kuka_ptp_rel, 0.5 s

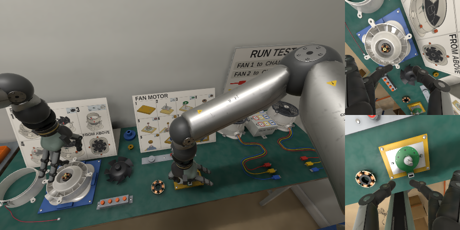R joints 107 10 -119 121 -63 2 -74, 384 -48 74, 2 -6 -100, 0 -100 6, 30, tips 0 -25 145, 23 103 129, 0 23 147, -23 102 129. L joints 133 66 -138 115 -76 11 -66, 446 399 160, 0 0 -100, 94 -34 0, 43, tips 0 32 145, 23 -101 130, 0 -29 147, -23 -101 130. Torso joints 722. Base. Camera 138 1 655, 74 0 -68, 0 -100 0

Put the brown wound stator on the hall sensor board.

R: PTP_REL {A1 -6.07, A2 -10.18, A3 5.45, A4 -11.19, A5 -1.75, A6 0.63, A7 32.04}
R: GRIP(67.0)
R: SET_thumb({thumb_x 0.0, thumb_y -16.1, thumb_z 0.1})
R: SET_middle({middle_x 0.0, middle_y 16.5, middle_z 0.1})
L: PTP_REL {A1 0.15, A2 -0.11, A3 0.11, A4 0.21, A5 -0.16, A6 0.09, A7 0.28}
L: GRIP(43.0)
SET_torso({t1 -0.9})
